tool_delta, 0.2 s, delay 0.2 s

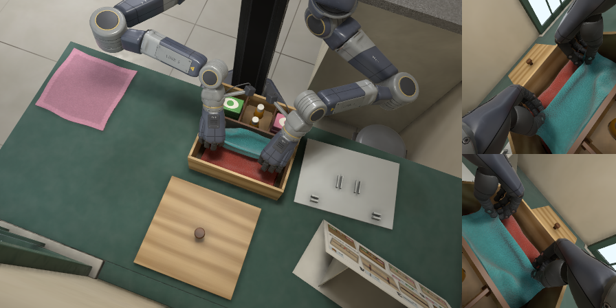R 26 1053 444, 1 100 2, 1 2 -100, 0, tips 16 38 125, 24 53 127, 4 51 127, -13 47 122, -27 49 110. L 183 1052 389, 1 100 2, 63 -2 77, 0, tips 17 -44 121, 21 -60 125, 4 -57 124, -12 -54 122, -27 -56 110. Base. Camera 1130, 6 93 36, 100 -7 0

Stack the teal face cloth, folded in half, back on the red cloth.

R501499490t502528488i496484493m501490495r500501500l500500500 L501501490500500500501t500488495i499512496m500503499r500499500l500500500 B500500500
